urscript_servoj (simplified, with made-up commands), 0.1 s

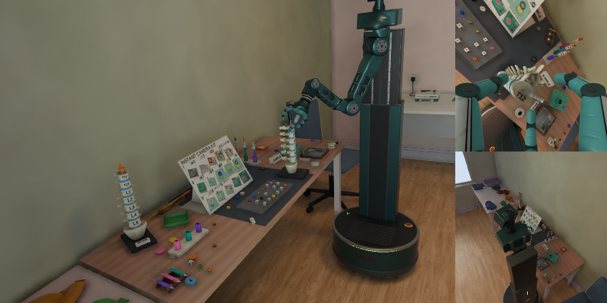R joints 45 20 113 17 -95 108, 407 -364 302, 3 -56 -83, -92 -33 19, 88, tips 0 -52 152, 46 27 152, -44 26 152. Torso joints 768. Base. Camera 2102 433 841, -76 -56 -33, -56 82 -12
servoj([0.7935, 0.3443, 1.9803, 0.2979, -1.6633, 1.8771])
rq_move(103)
set_thumb([0.000, -0.052, 0.152])
set_index([0.046, 0.027, 0.152])
set_middle([-0.044, 0.026, 0.152])
set_torso([0.768])
set_base([0.000, 0.000, 0.0000])

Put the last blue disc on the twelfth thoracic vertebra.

servoj([0.7936, 0.3468, 1.9825, 0.2981, -1.6677, 1.8785])
set_index([0.045, 0.027, 0.152])
set_middle([-0.045, 0.026, 0.152])
set_base([0.000, 0.000, -0.0001])
